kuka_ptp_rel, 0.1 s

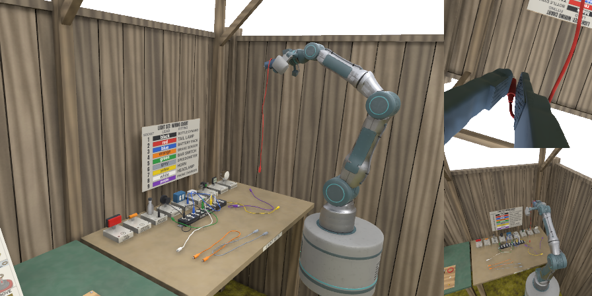R joints 12 -23 87 2 41 -2, 463 -89 1636, 95 -18 -26, 19 98 -1, 10. Torso joints 188. Base. Camera -196 1503 1619, 48 -85 -23, -87 -50 5

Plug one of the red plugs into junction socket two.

GRIP(5.6)
